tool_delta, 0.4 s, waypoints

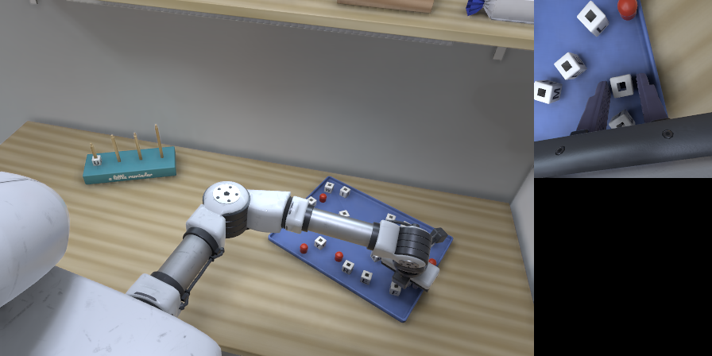R 343 844 571, 27 91 31, 75 0 -66, 32. Base. Camera 867, 1 68 73, 100 -2 0

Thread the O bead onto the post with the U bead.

R500500500500500500468
